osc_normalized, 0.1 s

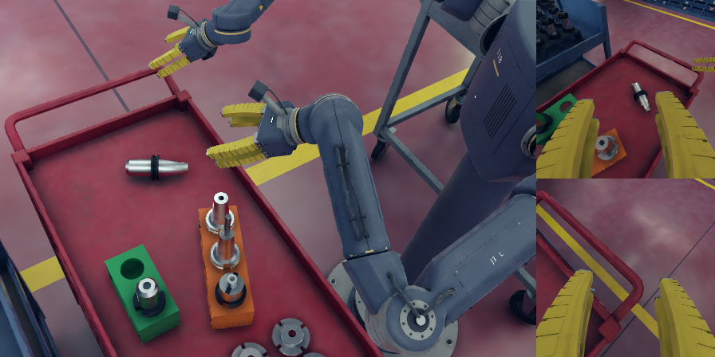R 830 -283 1051, 70 -25 -67, -34 -94 1, 82. L 689 117 1211, 79 -29 -54, -28 -96 10, 76. Camera 718 805 2022, -11 -58 -80, -99 5 10

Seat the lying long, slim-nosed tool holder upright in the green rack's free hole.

[0.000, 0.000, 0.000, 0.000, 0.000, 0.000, -0.49, 0.085, -0.073, -0.092, 0.017, 0.021, 0.028, -0.38]
